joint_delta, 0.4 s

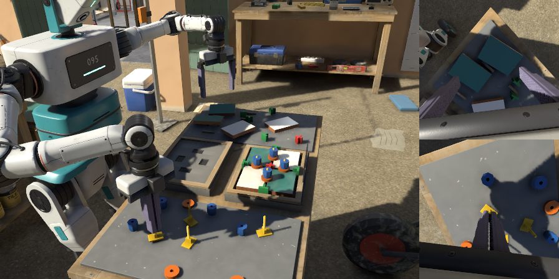R joints 72 45 -66 84 -104 99 -127, 527 -291 53, 0 0 -100, 29 96 0, 4. L joints 107 82 -98 113 95 -97 1, 376 411 126, 0 0 -100, 50 87 0, 128. Torso joints 367. Camera 969 -827 659, -40 78 -48, 90 44 -4

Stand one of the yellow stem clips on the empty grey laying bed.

R547446479584520535733496 L499500499500499501500500 T501
